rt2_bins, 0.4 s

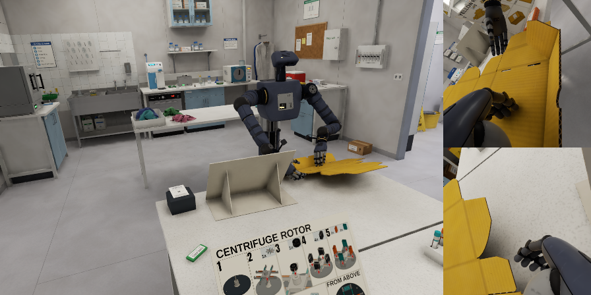R 614 -211 86, -13 92 -37, 82 -11 -57, 64, tips 15 7 124, 21 87 125, 4 87 125, -13 87 122, -28 89 109. L 467 37 14, 31 -2 -95, -56 81 -20, 68, tips 14 -11 125, 21 -95 126, 2 -93 124, -13 -97 122, -28 -97 106. Base. Camera 1778 -1068 726, -89 31 -34, 34 94 -5

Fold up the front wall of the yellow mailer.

0 130 128 127 128 128 128 84 128 128 128 128 128 128 128 128 128 128 128 128 128 128 128 128 128 128 128 128 128 38 128 128 128 128 128 128 128 128 128 128 128 128 128 128 128 128 128 128
